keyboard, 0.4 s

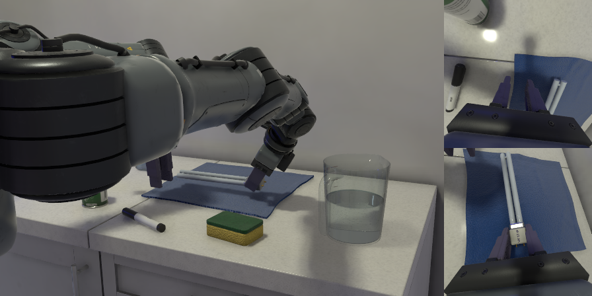R 69 350 1125, -35 79 51, 44 -34 83, 32. L -148 347 1132, 6 99 10, 50 -12 86, 32. Base. Camera 398, 0 24 97, 100 2 0

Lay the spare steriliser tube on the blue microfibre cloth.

R> d2 f18 w1 z17
